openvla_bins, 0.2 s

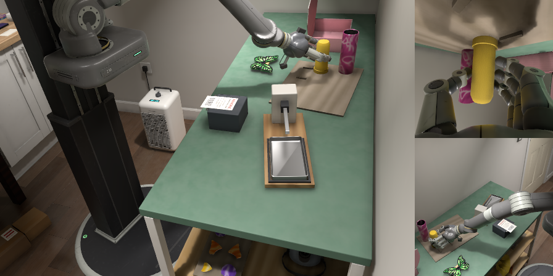R 451 -334 1464, 88 17 44, -28 -55 78, 49, tips 0 -38 176, 30 32 178, 0 34 178, -30 27 178. Base. Camera 750, -10 -79 -60

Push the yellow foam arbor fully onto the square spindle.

129 127 127 128 128 128 53 128 132 127 128 126 127 128 127 127 128 127 127 128 128 128
